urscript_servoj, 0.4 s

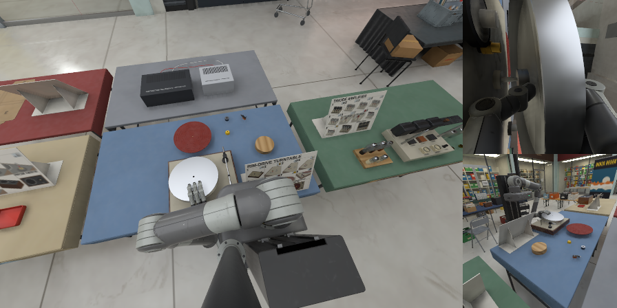R joints -92 97 6 105 141 -137 74, 274 310 149, 97 15 17, -16 -2 99, 0, tips 0 -17 175, 30 6 177, 0 6 177, -30 6 176. Torso joints 979. Base. Head -10 63. Camera 2 146 1027, 45 -8 -89, -17 -98 0
servoj([-1.6012, 1.6892, 0.1115, 1.8353, 2.4582, -2.3992, 1.2917])
rq_move(254)
set_thumb([0.000, -0.017, 0.175])
set_index([0.030, 0.006, 0.177])
set_middle([0.000, 0.006, 0.177])
set_ring([-0.030, 0.006, 0.176])
set_torso([0.979])
set_base([0.000, 0.000, 0.0000])
set_head([-0.1757, 1.1001])

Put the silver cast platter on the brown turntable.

servoj([-1.5957, 1.6790, 0.1190, 1.8474, 2.4481, -2.3939, 1.2900])
rq_move(255)
set_thumb([0.000, -0.005, 0.170])
set_index([0.030, 0.002, 0.175])
set_middle([0.000, 0.004, 0.176])
set_ring([-0.030, 0.003, 0.175])
set_base([0.000, 0.000, 0.0003])
